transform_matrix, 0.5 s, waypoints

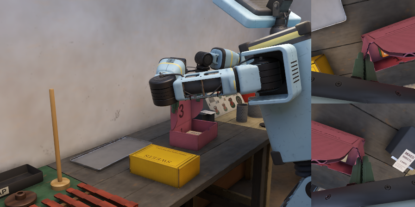R 511 -147 183, 10 8 -99, 58 -81 -1, 2. L 494 98 181, 11 -7 -99, -48 -88 1, 2. Base. Camera -307 1321 572, 58 -78 -24, -81 -59 -2
right matrix: 0.809 0.580 0.098 0.511 0.575 -0.815 0.079 -0.147 0.125 -0.008 -0.992 0.183; gripper: 0.002
left matrix: 0.871 -0.479 0.111 0.494 -0.473 -0.878 -0.071 0.098 0.131 0.010 -0.991 0.181; gripper: 0.002
base: 0.000 0.000 0.000

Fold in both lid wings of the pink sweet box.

right matrix: 0.976 -0.025 0.216 0.500 -0.025 -1.000 -0.001 -0.124 0.216 -0.004 -0.976 0.178; gripper: 0.000
left matrix: 0.967 0.135 0.214 0.485 0.135 -0.991 0.017 0.072 0.215 0.012 -0.977 0.178; gripper: 0.000
